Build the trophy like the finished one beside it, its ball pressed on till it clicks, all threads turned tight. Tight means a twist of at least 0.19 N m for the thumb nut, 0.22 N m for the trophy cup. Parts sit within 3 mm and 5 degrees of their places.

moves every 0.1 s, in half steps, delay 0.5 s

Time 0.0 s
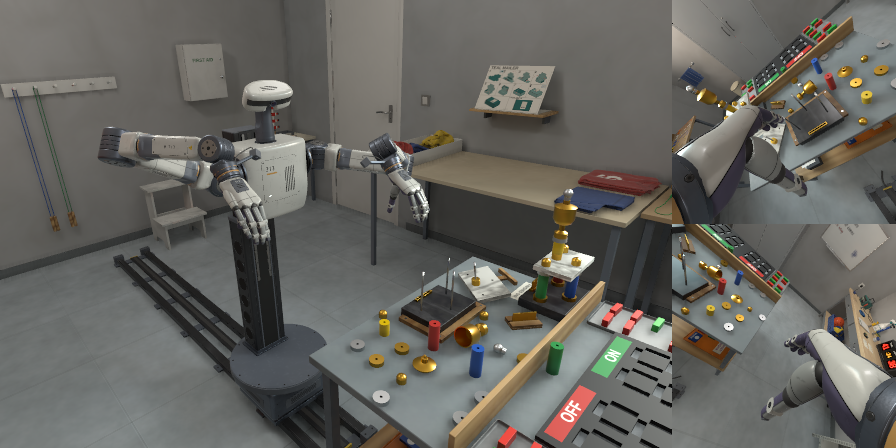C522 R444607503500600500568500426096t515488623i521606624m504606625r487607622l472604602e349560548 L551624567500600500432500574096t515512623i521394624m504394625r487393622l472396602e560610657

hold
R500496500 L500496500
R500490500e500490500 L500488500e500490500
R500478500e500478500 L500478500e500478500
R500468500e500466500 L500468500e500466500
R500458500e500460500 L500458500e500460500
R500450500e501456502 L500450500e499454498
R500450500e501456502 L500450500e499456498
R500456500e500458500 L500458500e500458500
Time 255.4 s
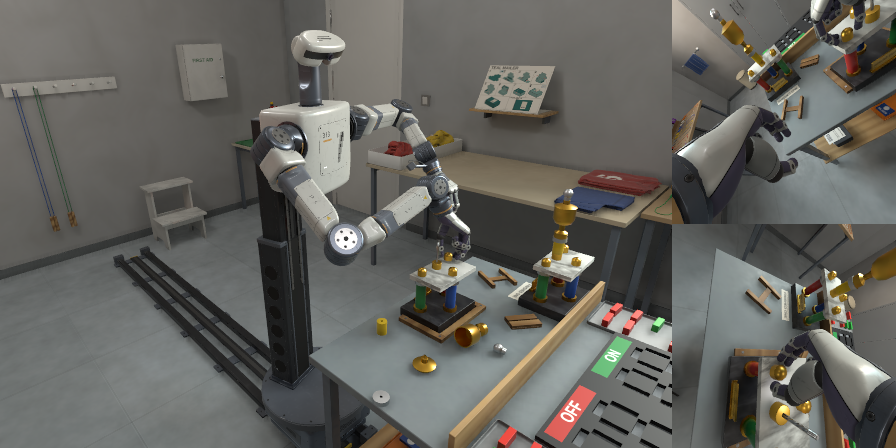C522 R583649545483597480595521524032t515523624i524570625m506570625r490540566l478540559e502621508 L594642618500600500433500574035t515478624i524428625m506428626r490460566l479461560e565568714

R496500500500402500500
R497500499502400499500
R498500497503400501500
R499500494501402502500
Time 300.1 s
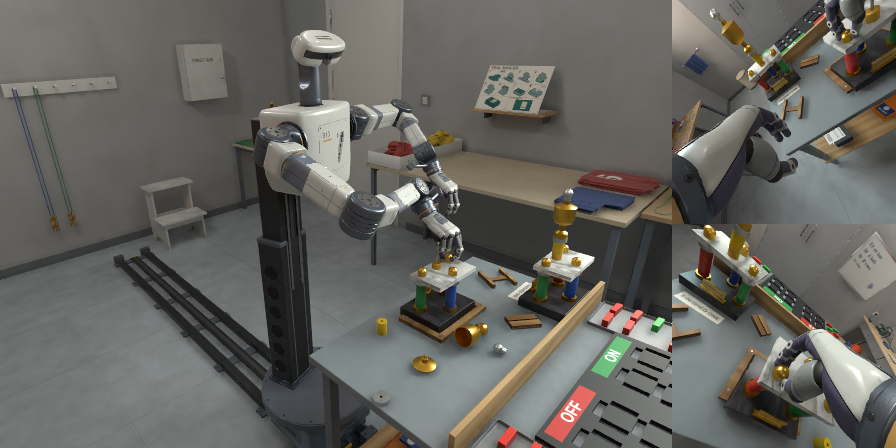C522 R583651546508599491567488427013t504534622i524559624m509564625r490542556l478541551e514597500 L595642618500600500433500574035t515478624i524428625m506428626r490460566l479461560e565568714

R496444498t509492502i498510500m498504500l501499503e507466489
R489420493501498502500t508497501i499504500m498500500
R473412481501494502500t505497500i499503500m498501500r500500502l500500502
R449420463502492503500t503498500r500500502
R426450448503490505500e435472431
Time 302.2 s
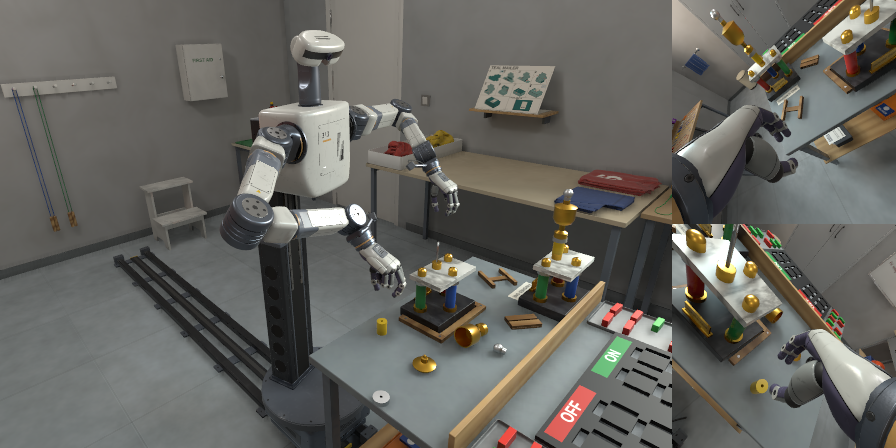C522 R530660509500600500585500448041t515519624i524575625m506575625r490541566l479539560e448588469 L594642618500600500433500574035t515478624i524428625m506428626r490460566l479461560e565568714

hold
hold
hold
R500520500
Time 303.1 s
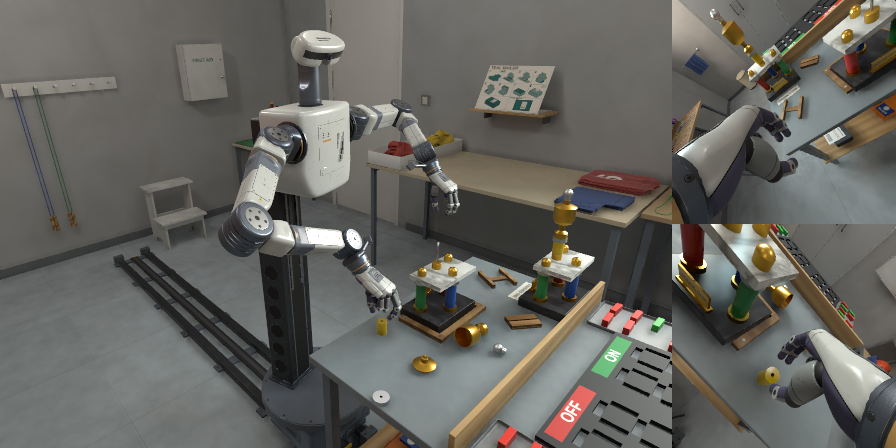C522 R528674508500600500586500449041t515519624i524575625m506575625r490541566l479539560e448592471 L594642618500600500433500574035t515478624i524428625m506428626r490460566l479461560e565569714

Rt500504500i500497500m500495500
Ri500497500m500495500
Rt500503500i500497500m500495500
Rt500503500i500497500m500495500
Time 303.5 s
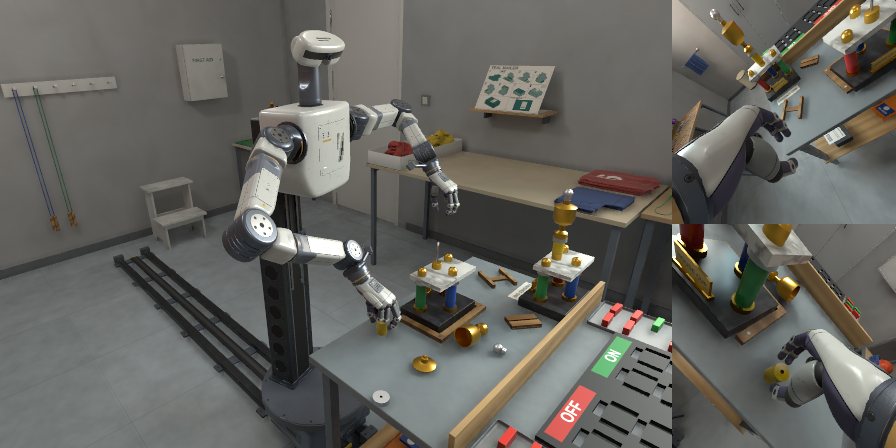C522 R528683508500600500586500449037t515521624i524573625m506573625r490541566l479539560e449597472 L594642618500600500433500574035t515478624i524428625m506428626r490460566l479461560e565569714

Rt500504500i500497501m500495500
Rt500499500i500497501m500500499
R500496500i500496500m500501499
R500476500i500494500
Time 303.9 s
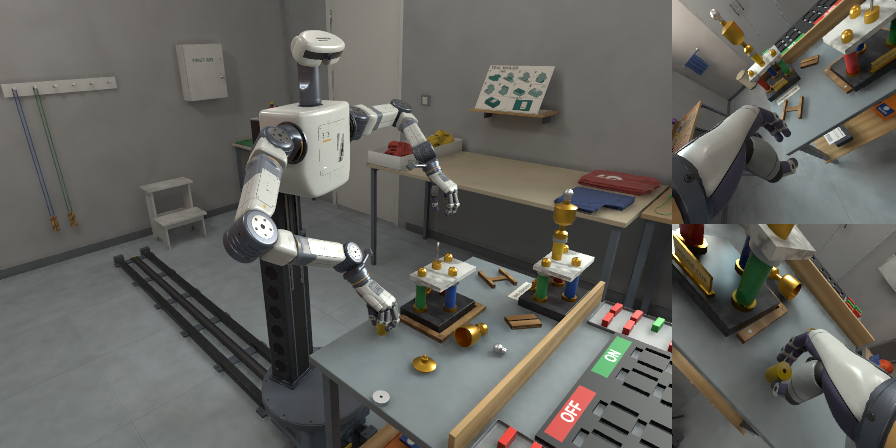C522 R528684508500600500586500449028t515525624i524569625m506566625r490541566l479539560e450598472 L594642618500600500433500574035t515478624i524428625m506428626r490460566l479461560e565569714

R501448502i500494500e494472490
R505414501i500495500e494456485
R509392504i500494499e491452484
R518382511i500494499e501454486
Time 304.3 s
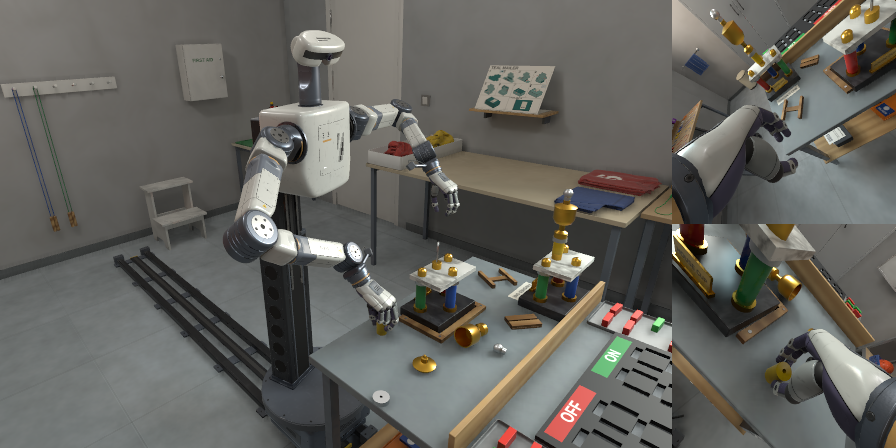C522 R528684508500600500586500449025t515525625i524566626m506565625r490541566l479539560e450598472 L594642618500600500433500574035t515478624i524428625m506428626r490460566l479461560e565569714

R525376516501498502500i500495500e514456488
R538378522501496502500i500496500e535460489
R552386530500496500500i500496500e560468491
R569400541500496500500t500505500i499499500m500499500e590474497
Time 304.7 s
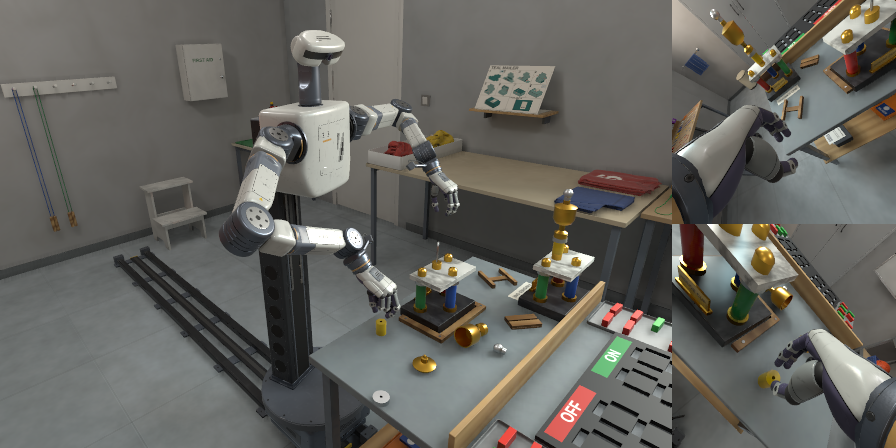C522 R529671508500600500586500449023t515524624i524559626m506565625r490541566l479539560e449592471 L594642618500600500433500574035t515478624i524428625m506428626r490460566l479461560e565568714

R581416548500494500500t501511498i499498499m500496499r500500498l500500498e610476506
R595432557500494500500t500506500i500499500m500496500r500499500l501500500e625480516
R601446560500494500500t500505500m500496500
R600456558500494500500m500497501r500500501l500500501
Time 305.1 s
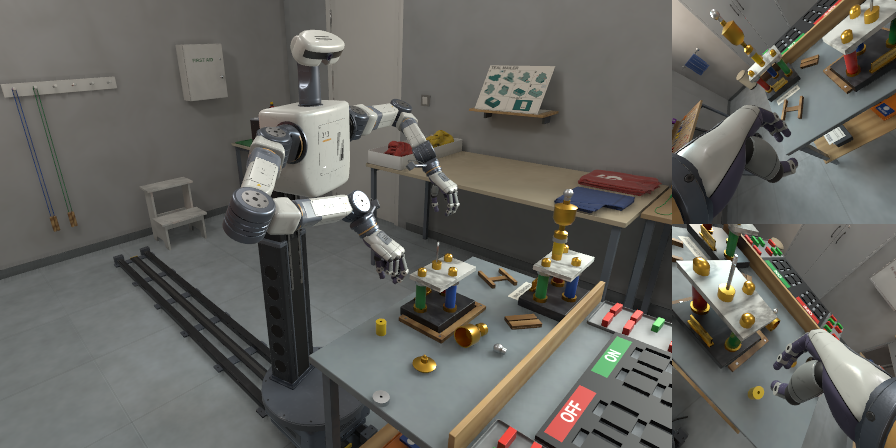C522 R535645512500600500587500450020t515524624i524553625m506565625r490541566l479539560e451583468 L594642618500600500433500574035t515478624i524428625m506428626r490460566l479461560e565568714

R588466553500494500500t500503500i500499500m500496500
R567480540500496500500t500504500m500496500
R543494526t500504500m500495500e546494524
R520502511t500504500m500496500
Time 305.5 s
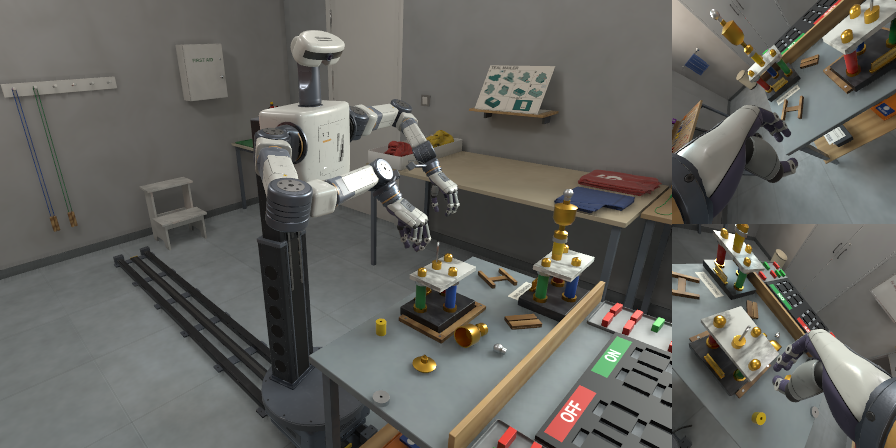C522 R553628523500600500589500454009t515532624i524551625m506562625r490540565l479539559e473578469 L594642618500600500433500574035t515478624i524428625m506428626r490460566l479461560e565569714

R506502503t500504500m500495500
Rt500504500m500495500
R499500498500498500500t500504500
Rt500504500
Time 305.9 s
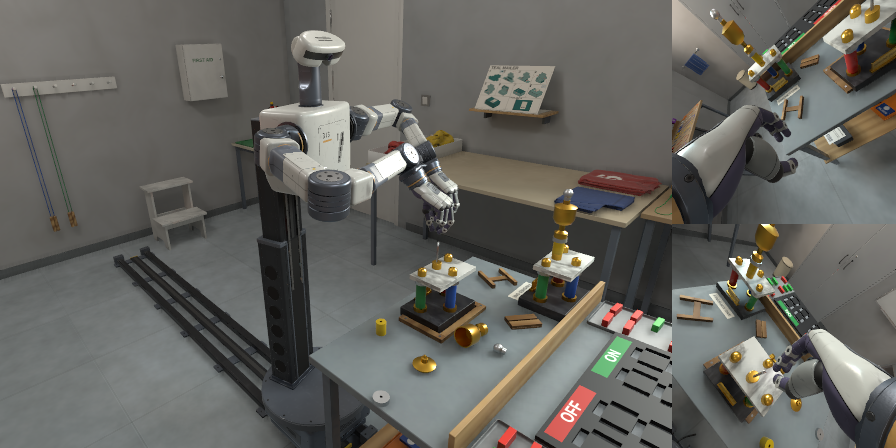C522 R570622533499600500590501457004t515535624i524550625m506558625r490540566l479539560e495576477 L594642618500600500433500574035t515478624i524428625m506428626r490460566l479461560e565569714

R500500500t500504499i499498499m500498499
R497500499t501509497i498495499m500495498r500500498l500500498
R483502491r500500497l501500497
R465510479500496500500t500503499i500498499m500498499r500500498l501500498
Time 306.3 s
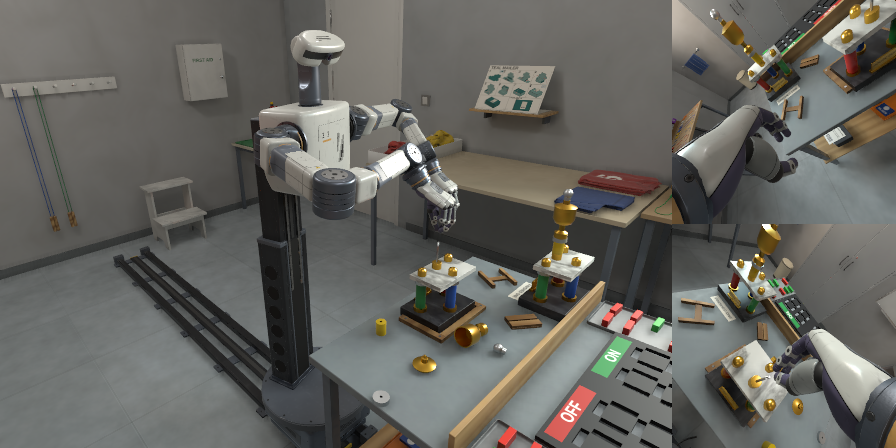C522 R572622534500600500590500457000t515539624i524550625m506553625r490540566l479539560e497576479 L594642618500600500433500574035t515478624i524428625m506428626r490460566l479461560e565568714

R443536466500494500500t500497500i501504500m500505500
R426562455500492500500t500486501i502516502m500516501r500500502l500500501
R417578451502492499500t500480500i501524500m500522500l500500502e391526466
R417582451502492499500t500481500i501523500m500520500e386522473
R417586451500492500500i500516499r499500501e383522481
